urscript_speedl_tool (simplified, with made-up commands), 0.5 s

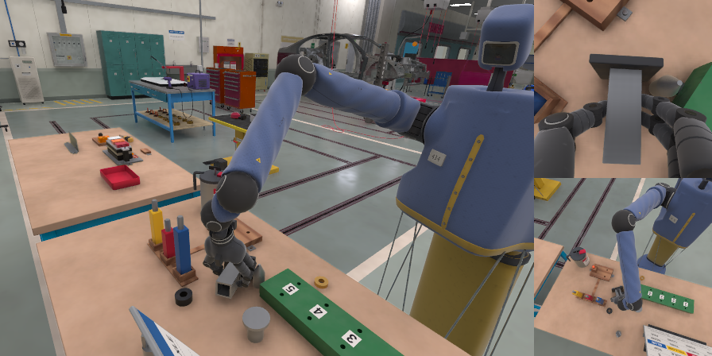R -75 606 702, 9 94 32, 96 0 -27, 39, tips 0 -30 176, 15 32 178, -15 32 178. Base. Camera 657, 2 39 92, 100 -5 0

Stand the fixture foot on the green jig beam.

speedl(in_tool([0.028, -0.013, -0.071, 0.01, -0.46, -0.01]), a=5)
rq_move(214)
set_thumb([0.000, 0.000, 0.000])
set_index([0.000, 0.000, 0.000])
set_middle([0.000, 0.000, 0.000])
set_base([0.000, 0.000, 0.000])
